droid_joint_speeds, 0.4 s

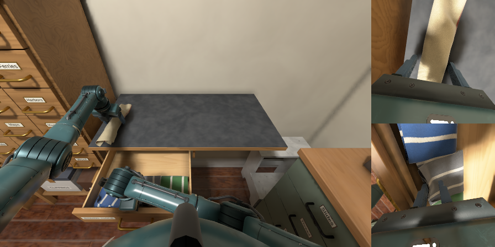R joints 33 -18 -72 70 13 -93 -17, 349 173 797, 22 0 -97, 97 1 22, 28. L joints 60 19 -22 33 29 -73 -4, 680 356 881, 31 1 -95, 0 -100 -1, 78. Torso joints 445. Base. Head 0 42. Camera 113 0 1380, 74 0 -67, 0 -100 0

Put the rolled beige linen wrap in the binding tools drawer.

[0.04, -0.01, 0.06, 0.10, 0.05, -0.14, -0.02, 0.75, 0.00, 0.00, 0.00, 0.00, 0.00, 0.00, 0.00, 0.30, 0.000, 0.000, 0.000, 0.000, 0.00, 0.00]
